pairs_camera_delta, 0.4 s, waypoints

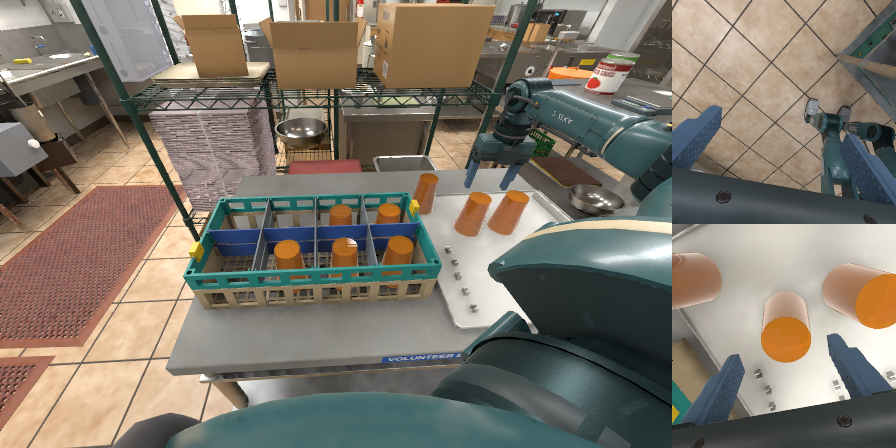R 382 -103 653, 0 74 67, 99 7 -8, 78. L -551 215 151, 0 74 67, 84 -37 41, 110. Base. Head -33 42. Camera 517, 0 -74 -67

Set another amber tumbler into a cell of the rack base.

R: position x=+1 y=+18 z=+15 rotation rx=+0.0 ry=+0.1 rz=+0.0 | L: position x=+0 y=+0 z=+0
